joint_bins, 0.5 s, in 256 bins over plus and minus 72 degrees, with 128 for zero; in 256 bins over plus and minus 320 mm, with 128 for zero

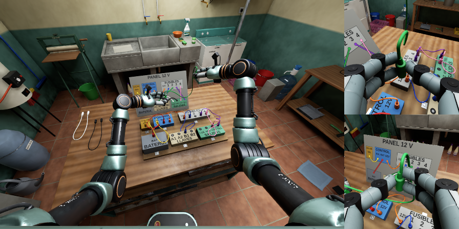R joints 43 5 88 42 -78 64, 730 -132 400, 67 59 -45, 63 -77 -8, 5, tips 0 -15 145, 12 7 146, -12 8 147. L joints 26 -3 91 51 -70 39, 664 38 292, 55 -76 -34, -81 -58 0, 6, tips 0 12 144, 12 -11 146, -12 -12 146. Torso joints 837. Base. Head 0 48. Camera 134 -1 747, 67 0 -74, 0 -100 0

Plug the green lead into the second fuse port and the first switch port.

104 120 139 85 159 144 0 128 129 128 128 127 128 128 128 128 127 123 141 101 130 142 0 128 128 128 128 128 128 128 128 128 128 128 128 128 128 128
